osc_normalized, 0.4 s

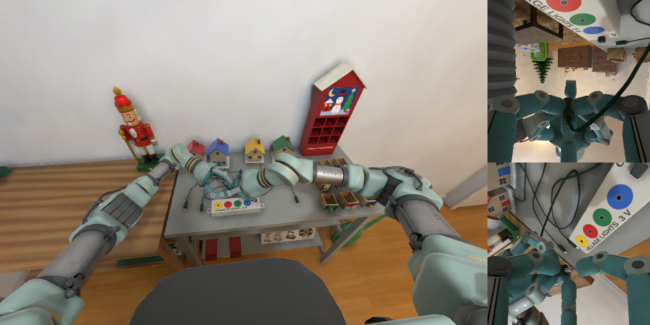R 487 -21 137, 34 58 -74, -94 12 -33, 22, tips 0 -19 132, 15 9 132, -17 10 133. L 495 -6 141, -52 -79 -31, 80 -33 -50, 8, tips 0 12 132, 11 -6 133, -10 -6 132. Base. Camera 110 -10 638, 72 -8 -69, -11 -99 0

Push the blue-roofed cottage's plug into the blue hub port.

[-0.048, -0.375, 0.076, -0.094, 0.207, -0.214, 0.67, 0.000, -0.007, 0.003, 0.003, 0.006, 0.006, 0.000, 0.000, 0.000, -0.001, -0.041, -0.027, 0.164, -0.089, 0.007, 1.00, 0.000, 0.000, 0.000, 0.000, 0.000, 0.000, 0.000, 0.000, 0.000, 0.000, 0.000, 0.000]
